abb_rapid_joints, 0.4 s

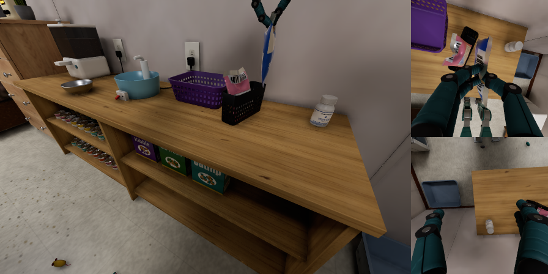R joints 153 57 -114 97 -56 75 148, 514 -108 331, 0 0 -100, 0 100 0, 126, tips 0 -75 146, 12 74 147, -12 74 147. L joints 118 56 -71 73 -89 84 -37, 672 155 299, 24 -10 -97, 13 -98 14, 0, tips 0 8 146, 12 -5 148, -12 -2 147. Torso joints 356. Camera 168 45 276, 71 42 -56, 51 -86 0
T_ROB_R: MoveAbsJ [153.4,57.0,-114.0,96.7,-55.6,74.6,147.5], vmax, fine, tool0;
T_ROB_R: g_MoveTo 126.1;
T_ROB_R: Set_thumb [0.0,-74.9,145.6];
T_ROB_R: Set_index [11.5,73.6,146.7];
T_ROB_R: Set_middle [-11.5,73.6,146.7];
T_ROB_L: MoveAbsJ [118.1,55.7,-71.4,73.2,-89.4,83.5,-36.9], vmax, fine, tool0;
T_ROB_L: g_MoveTo 0.0;
T_ROB_L: Set_thumb [0.0,8.0,146.5];
T_ROB_L: Set_index [11.5,-4.6,148.1];
T_ROB_L: Set_middle [-11.5,-2.4,147.4];
Set_torso [356.5];

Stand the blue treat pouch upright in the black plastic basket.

T_ROB_L: MoveAbsJ [118.8,49.8,-70.1,54.8,-85.7,86.4,-70.1], vmax, fine, tool0;
T_ROB_L: Set_thumb [0.0,-4.5,140.8];
T_ROB_L: Set_index [11.5,7.2,142.4];
T_ROB_L: Set_middle [-11.5,7.7,142.6];
